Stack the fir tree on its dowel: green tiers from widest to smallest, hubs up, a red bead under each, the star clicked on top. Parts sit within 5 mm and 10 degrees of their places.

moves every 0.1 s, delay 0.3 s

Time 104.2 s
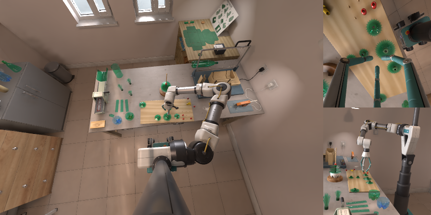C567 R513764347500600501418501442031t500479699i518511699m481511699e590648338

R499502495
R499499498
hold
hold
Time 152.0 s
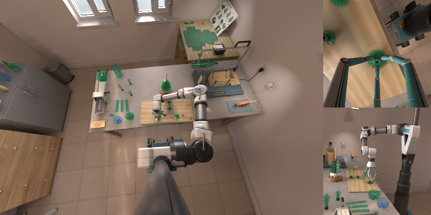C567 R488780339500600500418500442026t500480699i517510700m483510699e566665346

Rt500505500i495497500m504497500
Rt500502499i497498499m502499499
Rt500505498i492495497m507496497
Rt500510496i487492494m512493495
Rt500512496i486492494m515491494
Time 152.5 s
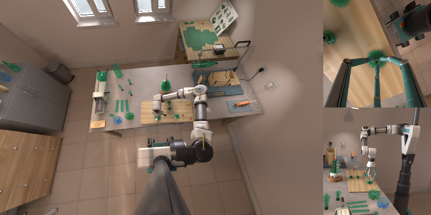C567 R488779340500600500418500442019t500484700i514508701m486508700e566665346

hold
Rm514492495
Ri487492495
hold
hold
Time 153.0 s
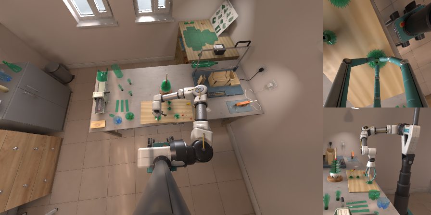C567 R488780339500600500418500442017t500485699i512507699m487508699e566665346

R499488499
R499475500
R501459505
R503448512
R506444524e519465498
R508444533
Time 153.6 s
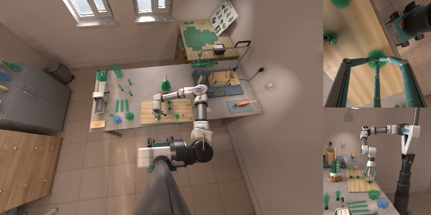C567 R488775340500600500418500442017t500485699i512507699m487508699e567661346

R510446539
R511446541
R511447541
R510447542i488491495m513491495
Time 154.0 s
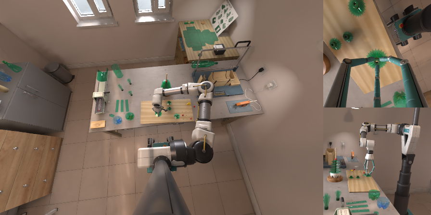C567 R490757348500600500418500442017t500485699i512507699m487508699e573650345

R510447542
R510447542
R510447542
R511447542
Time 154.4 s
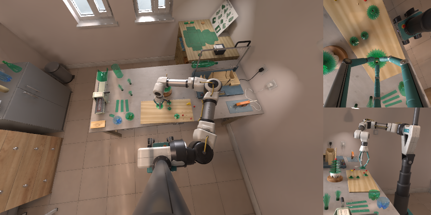C567 R494739362500600500418500442017t500485699i512507699m487508699e578642343

R511447542e498477497
R511446542e497478497
R510447542
R510448542
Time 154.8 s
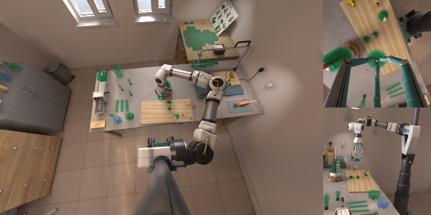C567 R498722377500600500418500442017t500485699i512507699m487508699e579635342

R511452546
R513459550
R515470556
R515481559
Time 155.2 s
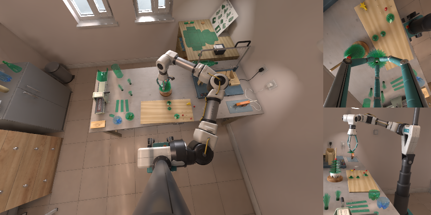C567 R502704392500600500418500442017t500485699i512507699m487508699e575628342

R514493557
R512502549
R509512533i488491495m512490495
R505518518
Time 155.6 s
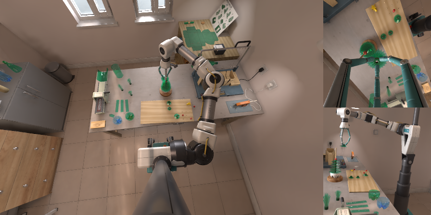C567 R507695411500600499419499442017t500485699i512507699m487508699e565628345

R502516507
hold
hold
hold
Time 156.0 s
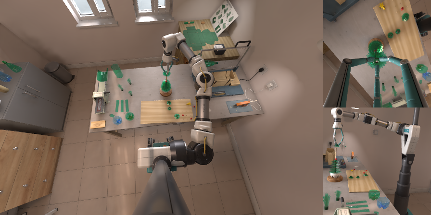C567 R511699422500600499419500442017t500485699i512507699m487508699e558632346

hold
R499500498
R499501498
R499503498
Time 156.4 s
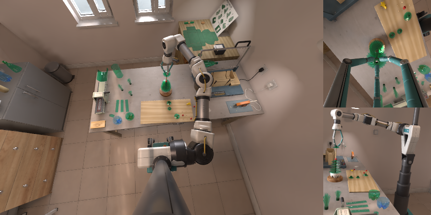C567 R511701422500600500419500442017t500485699i512507699m487508699e559633346

R499504498
R499505498i489490495
R499505498
R499505498
R498504499
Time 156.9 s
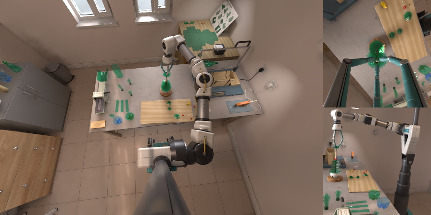C567 R511702422500600500418500442017t500485699i512507699m487508699e559633346

R498503499
hold
R499500498
hold
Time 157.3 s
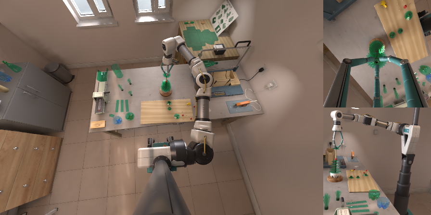C567 R511704422500600500418500442017t500485699i512507699m487507699e559634347

hold
hold
R499508498
R499518498
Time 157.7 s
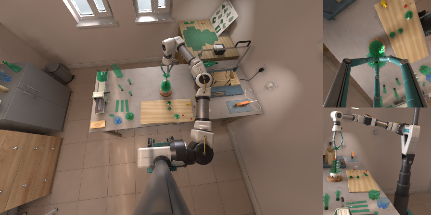C567 R511705422500600500418500442017t500485699i512507699m487507699e559634347

R499531498
R499538499
R499542499
R499542498
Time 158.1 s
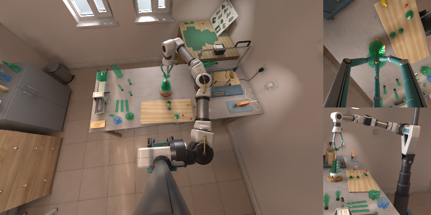C567 R511710422500600500418500442017t500485699i512506699m486507699e560637347

R499537498
R499530498
R499518498
Rt500509497i491493496m509493496
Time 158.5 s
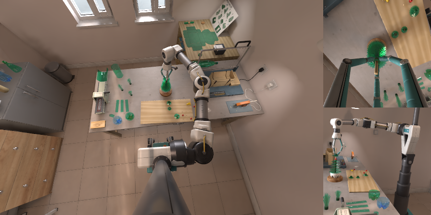C567 R511724422500600500418500442017t500485699i512507699m486507699e560644348

Rt500503499i497498499m503498499
R499498498t500499500i501500500m499500500
Rt500499500i501501500m499501500
Rt500498500i502501500m499501500
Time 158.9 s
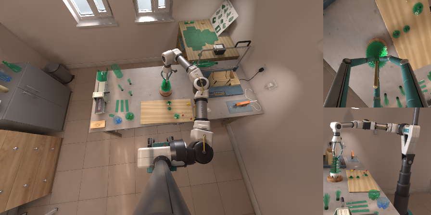C567 R511729422500600500418500442018t500484699i512507699m486507699e560647348

Rt500498500i502501500m498501500
Rt500496500i505503500m497502500
hold
hold
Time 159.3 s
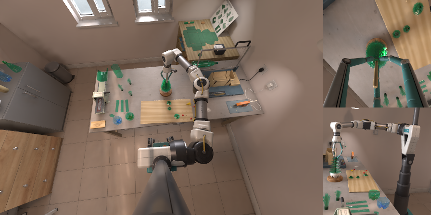C567 R511729422500600500418500442022t500482699i514508699m484508699e560646348

R500489497m499501500
R501481493
R503479478
R506485460
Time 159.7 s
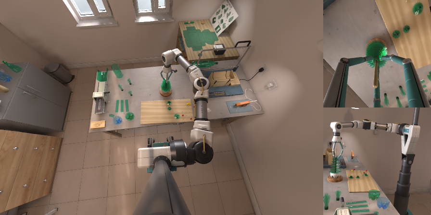C567 R511728422500600500418500442030t500478699i519510700m482510699e560646348

R513499448e552489486
R520511444e555494483
R526523446
R529529448
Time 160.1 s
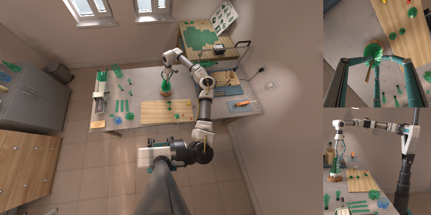C567 R513723412500600501419501442030t500478699i519510700m481511699e572641345

R532532450
R532533451
R532533452
R532534452
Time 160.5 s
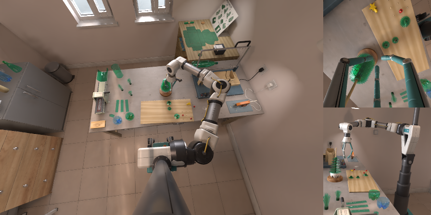C567 R522732395500600501418501442030t500478699i519510700m481511699e589642338

R532534452
R532534452e536511473
R532534452
R532534452
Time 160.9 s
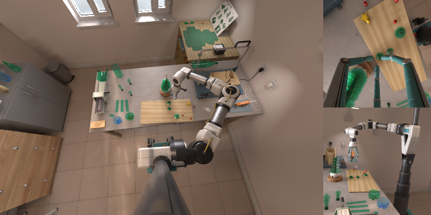C567 R533744379500600501418500442030t500478699i519510700m481511699e603646330

R532534452
R532534453
R530535455
R527535457
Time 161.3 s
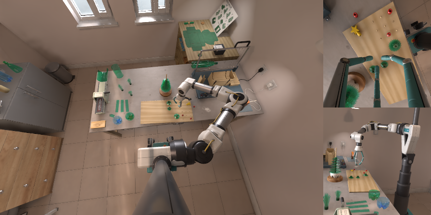C567 R544757363500600500418500442030t500478699i519510700m481511699e614651320

R521531465
R515524473
R508514485
hold
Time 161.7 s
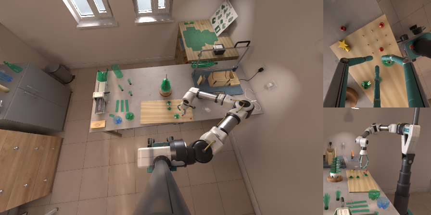C567 R553769349500600500418500442030t500478699i519510700m481511699e622656311

R500501498
hold
hold
hold
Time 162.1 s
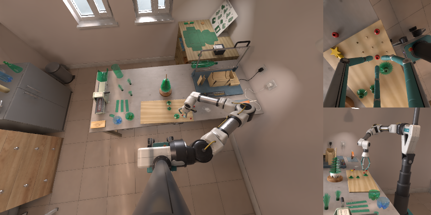C567 R555773346500600500418500442030t500478699i519510700m481511699e624657309

hold
R499505499e503507497
R499512499
R500518499
R500518499
R499517498
R498515498
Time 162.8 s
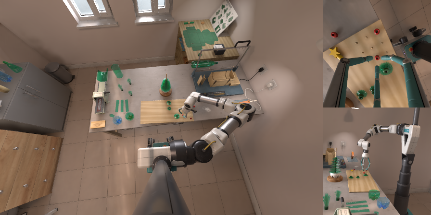C567 R555774345500600500418500442030t500478699i519510700m481511699e623658309

R499511499
hold
hold
Rt500503500i497499500m502499500
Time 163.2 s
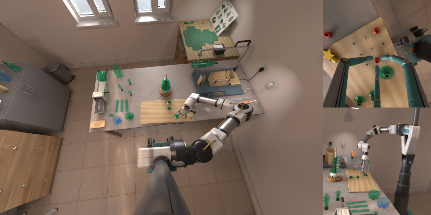C567 R555780345500600500418500442030t500478699i519510700m481511699e622660310

Rt500505500i496498500m504498500
Rt500505500i496498500m504498500
Rt500505500i496497500m504498500
Rt500505500i496497500m504498500
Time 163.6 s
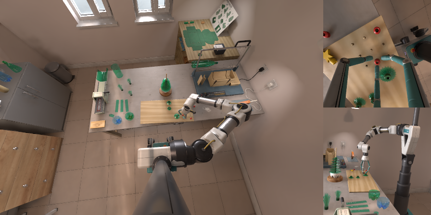C567 R556781345500600500418500442028t500480699i517510699m482510699e622661310

Rt500505500i496498500m504498500
Rt500505500i495498500m504498500
Rt500502499i496498499m503498499
Rt500506497i491495496m509495496
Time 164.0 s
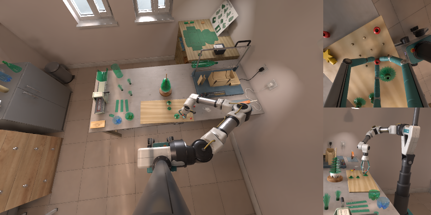C567 R556781345500600500418500442017t500486700i513507700m487508700e622661310

Rt500510496i487492494m514491494
Ri486492494m515492494
Ri487493495
hold
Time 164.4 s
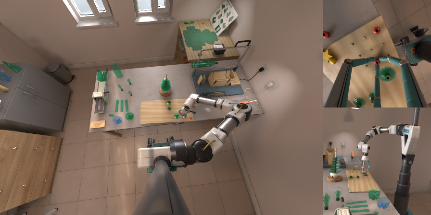C567 R556781345500600500418500442014t500488699i511506699m487507699e622661310

Rm514491494
hold
hold
R499487499
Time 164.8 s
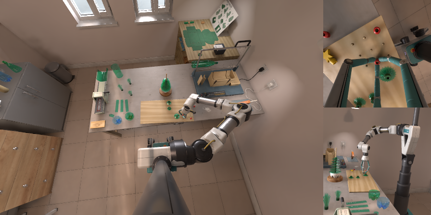C567 R556781345500600500418500442013t500488699i511506699m488507699e622661310

R498475500
R495458506
R491448513e504481497
R484444523e498478506
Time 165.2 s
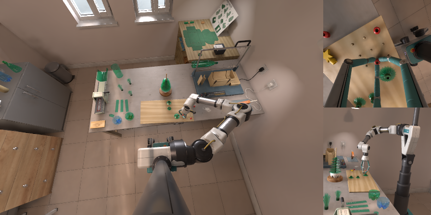C567 R556779345500600500418500442013t500488699i511506699m488507699e623660309

R479446532e489479516
R476448538500500500500e484480521
R474449541
R474449540
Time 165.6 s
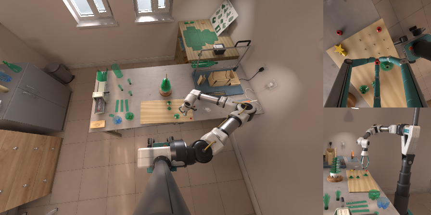C567 R552763351500600500418500442013t500488699i511506699m488507699e622653311

R474449540
R474449541
R474450541
R474449541
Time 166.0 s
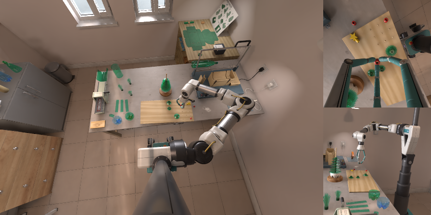C567 R544746364500600500418500442013t500488699i511506699m488507699e615647319

R474450540
R474449540e469480521
R474450540e466480521
R474449541e464480520
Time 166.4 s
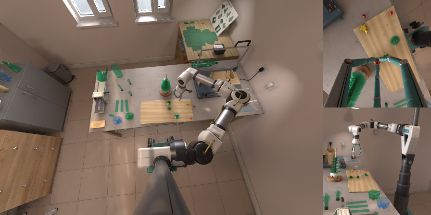C567 R536729378500600500418500442013t500488699i511506699m488507699e605641327

R474450541i486494495e461482520
R474450541e458481519
R473452542
R471459545
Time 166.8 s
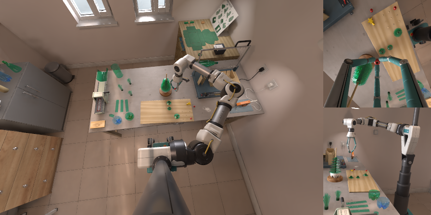C567 R528712393500600500418500442013t500488699i511506699m488507699e593634335

R469468548
R469481548
R471494544
R480509530
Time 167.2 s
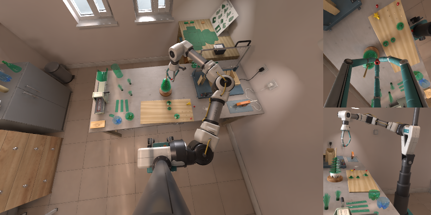C567 R519697408500600500418499442013t500488699i511506699m488507699e575629342

R489518517
R497516506
hold
hold
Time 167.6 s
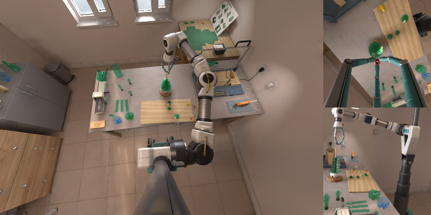C567 R512696421500600499418499442013t500488699i511506699m487507699e559631346

hold
Ri487494495m515493494
hold
R499500498
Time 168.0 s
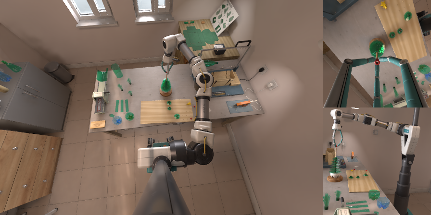C567 R511700422500600500418500442013t500488699i511506699m487507699e559633346

R499502498
R498505498
R498506498
R499506498
